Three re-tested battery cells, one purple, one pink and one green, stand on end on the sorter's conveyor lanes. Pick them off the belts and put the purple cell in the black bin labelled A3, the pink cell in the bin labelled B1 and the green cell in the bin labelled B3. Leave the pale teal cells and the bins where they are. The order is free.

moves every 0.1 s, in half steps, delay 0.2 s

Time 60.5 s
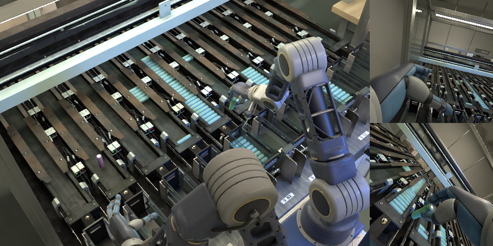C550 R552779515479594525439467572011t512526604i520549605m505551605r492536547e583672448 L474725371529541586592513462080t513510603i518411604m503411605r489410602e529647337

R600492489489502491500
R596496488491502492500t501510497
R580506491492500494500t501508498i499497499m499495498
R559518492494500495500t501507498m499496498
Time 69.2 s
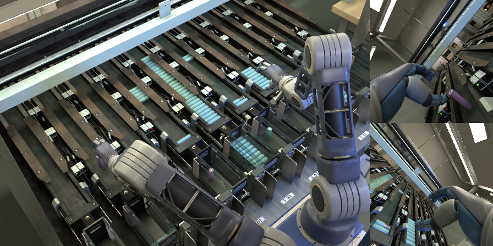C550 R574761526471579555464438570060t512503604i520575605m505576605r492534555e593669448 L429789461455577545555564446050t513492604i520429605m505430606r491467555e479700384

hold
L503496497
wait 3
L495510503498500499500
L490524509497500497500
L484540516497500497500
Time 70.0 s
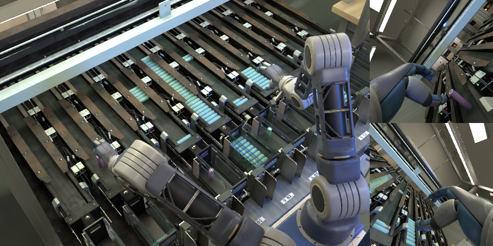C550 R574761526471579555464438570060t512503604i520575605m505576605r492534555e593669448 L429789461455577545555564446050t513492604i520429605m505430606r491467555e479701385

L479550519497500497500
L486550514497500497500
L494540508
L499528502
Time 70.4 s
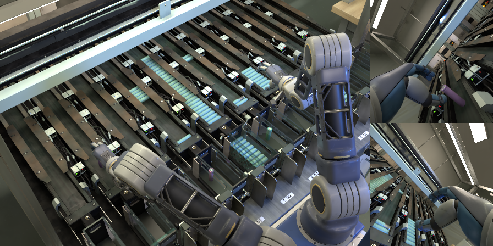C550 R574761526471579555464438570060t512503604i520575605m505576605r492534555e593669448 L425799465457579543556561444050t513492604i520429605m505430606r491467555e477711388

L498520499
L500510497
L501502498
hold
